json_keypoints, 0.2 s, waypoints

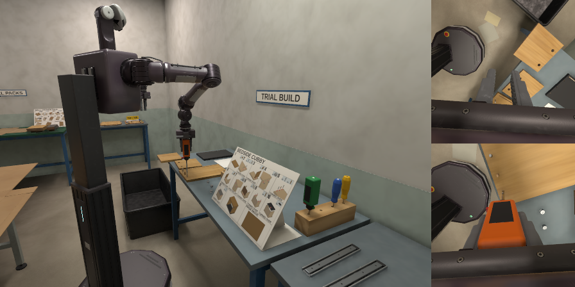R 384 -166 198, 0 0 -100, 72 -70 0, 42. L 447 291 413, 0 0 -100, 100 0 0, 22. Base. Camera -574 -1045 556, 80 55 -24, 57 -82 0
{"right": {"points": [384.5, -166.1, 317.5, 362.3, -144.8, 197.5, 406.4, -187.9, 197.5]}, "left": {"points": [446.4, 290.5, 533.0, 467.7, 290.6, 413.1, 425.7, 290.7, 413.0]}, "base": [0.0, 0.0, 0.000]}

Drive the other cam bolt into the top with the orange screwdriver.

{"right": {"points": [383.4, -166.8, 309.2, 365.0, -148.1, 189.2, 401.5, -184.8, 189.1]}, "left": {"points": [447.1, 289.9, 533.0, 468.3, 290.3, 413.0, 426.3, 290.4, 412.9]}, "base": [0.1, 0.0, 0.000]}
